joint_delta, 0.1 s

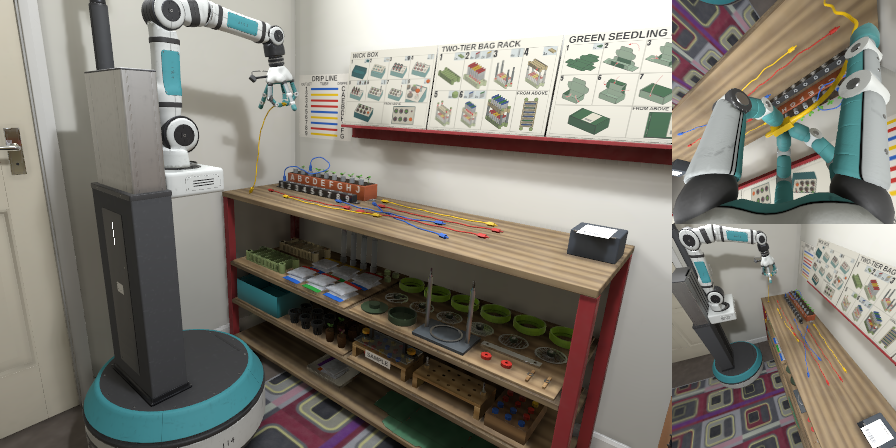R joints 1 -7 105 1 70 -2, 516 8 1162, 21 1 -98, 98 0 21, 12, tips 0 -15 132, 100 -33 140, 8 11 132, -8 11 132, -98 -32 141. Torso joints 602. Base. Camera -622 -1312 1173, 71 65 -27, 68 -74 2

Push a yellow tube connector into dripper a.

R534524512503490465488t500506495i500500500m499494496r501495497l498500499 B500500500
